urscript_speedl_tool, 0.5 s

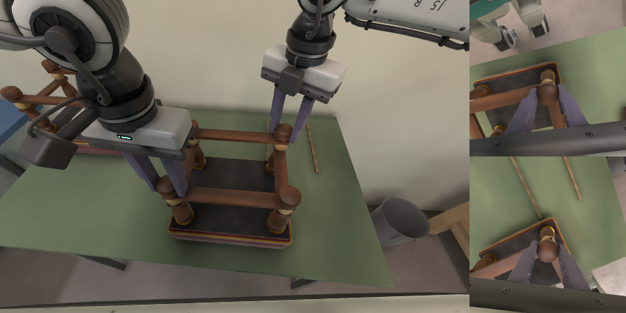R 113 312 316, 0 100 0, 78 0 -63, 41. L -122 313 177, 0 100 -1, -98 0 18, 40. Base. Camera 539, 0 79 62, 100 0 0

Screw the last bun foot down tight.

speedl(in_tool([-0.001, 0.000, 0.000, 0.01, -0.01, 2.16]), a=5) # right
rq_move(253) # right
speedl(in_tool([0.000, 0.000, 0.001, 0.01, 0.00, 2.15]), a=5) # left
rq_move(253) # left
set_base([0.000, 0.000, 0.000])
